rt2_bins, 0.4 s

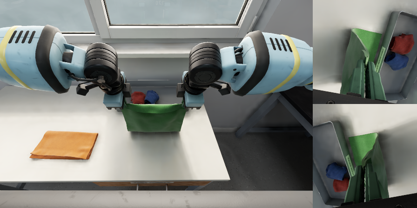R 475 -108 1028, 29 0 -96, -96 -1 -29, 4. L 475 126 1027, 29 1 -96, 96 1 29, 4. Base. Head 0 48. Camera 157 0 1378, 67 0 -74, 0 -100 0

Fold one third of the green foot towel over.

0 92 127 95 128 142 129 252 92 127 95 128 143 128 255 128 128 128 128 128
